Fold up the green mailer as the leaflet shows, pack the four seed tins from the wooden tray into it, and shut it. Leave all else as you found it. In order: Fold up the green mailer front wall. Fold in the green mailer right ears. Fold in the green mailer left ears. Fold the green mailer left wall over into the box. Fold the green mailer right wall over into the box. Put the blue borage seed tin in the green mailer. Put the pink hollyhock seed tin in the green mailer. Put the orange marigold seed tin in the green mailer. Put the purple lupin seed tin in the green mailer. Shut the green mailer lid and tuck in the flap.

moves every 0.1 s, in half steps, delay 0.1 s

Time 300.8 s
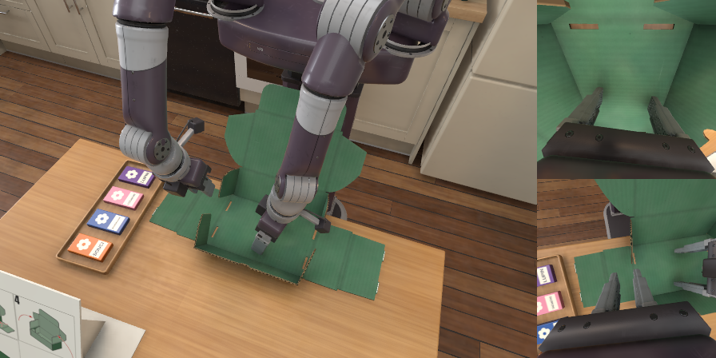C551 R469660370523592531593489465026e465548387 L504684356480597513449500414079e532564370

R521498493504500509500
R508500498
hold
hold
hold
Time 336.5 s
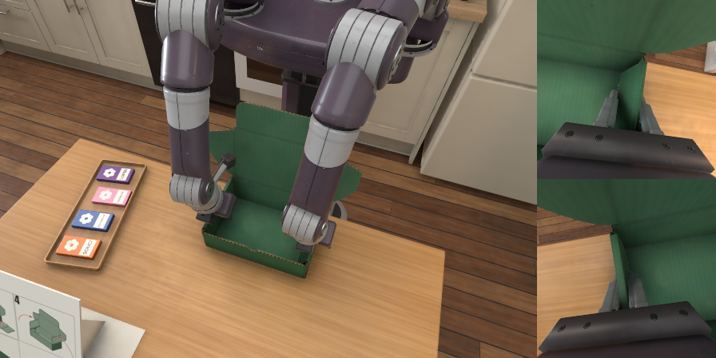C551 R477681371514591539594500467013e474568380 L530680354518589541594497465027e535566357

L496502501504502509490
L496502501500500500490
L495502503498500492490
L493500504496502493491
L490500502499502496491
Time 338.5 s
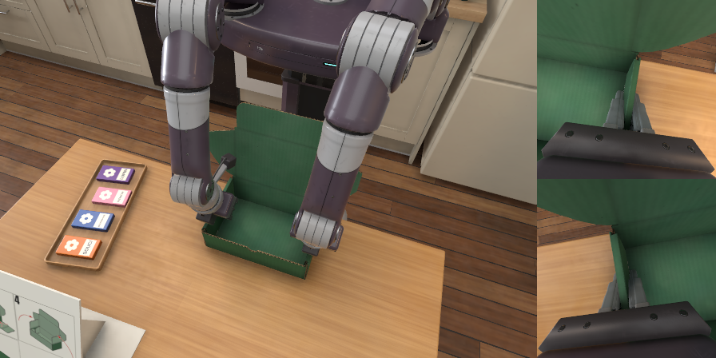C551 R477681371514591539594500466013e474568380 L531680353512589543594503466014e537566356

hold
L500500500500500498490
hold
hold
hold
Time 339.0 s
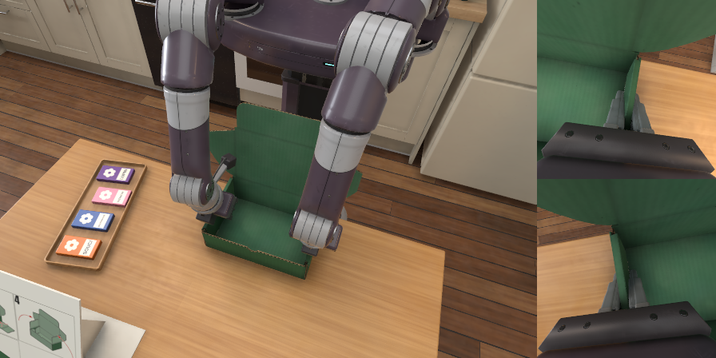C551 R477681371514591539594500466013e474568380 L531680353515589543594500466013e537567356

hold
L500504500500500500504
L500508500
L498510500
L500514500
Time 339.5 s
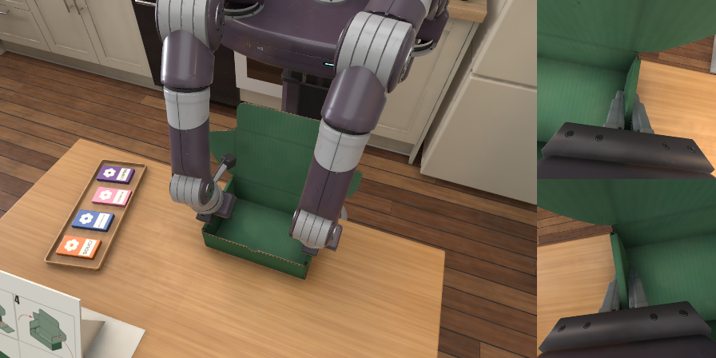C551 R477681371514591539594500466013e474568380 L531680353515589542594500466013e537567356

L500518500
L500518500
L500518502502500500504
L500520502
L500522502
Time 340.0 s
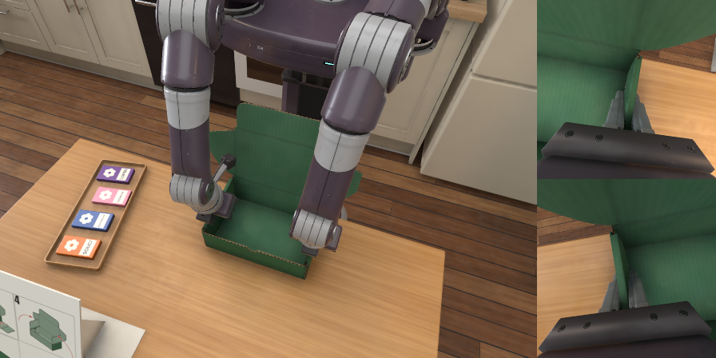C551 R477681371514591539594500466013e474568380 L531681353515590541594500466014e537567356

hold
L501518504
hold
hold
hold
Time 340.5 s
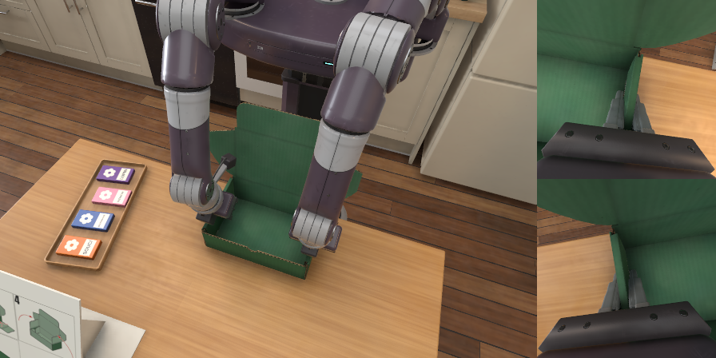C551 R477681371514591539594500466013e474568380 L531682353515591539594500466014e537567356

hold
R504510509510498498540 L501514506508498498540
R504506509510498498540 L501504506
R504498507510498498534 L501494504
R499492494502500500500 L496486491502500500500
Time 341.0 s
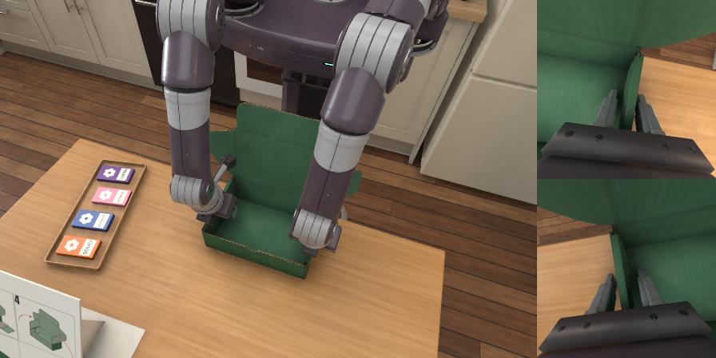C551 R478681371514591540594500466053e474568380 L531682353514591540594500466054e537567356

R496482480494500501500 L493478477495500503500
R493452479494500501500 L496452480493500504500
R493426487495502503500 L501426487492500502500
R486420501 L512420491
R475430509500500500500 L523432493
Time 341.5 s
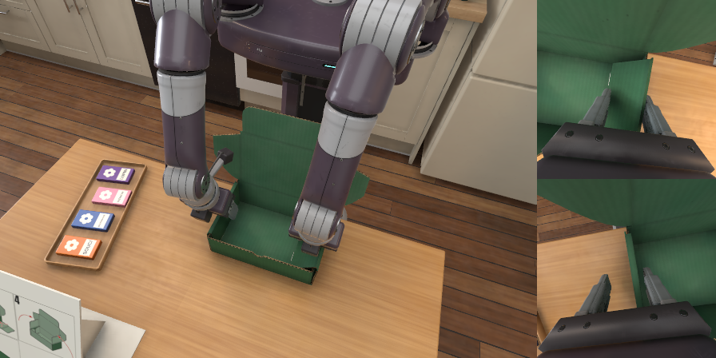C551 R476669366513593535594500465057e473554382 L530669347512593535594500466054e539553358

R470460511 L529460492
R470490511 L528490490
R481514508 L519512494
R493524504 L508522500
R498522502 L503522503
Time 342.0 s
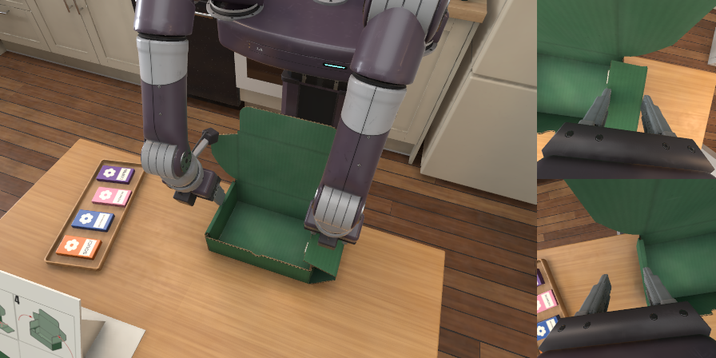C551 R469663369513593535594500465057e469551384 L536663345512593535594500466054e543549357

R500520502 L503526503
R500520502 L503528503
hold
R500510502 L508516500
R500498502 L509504502
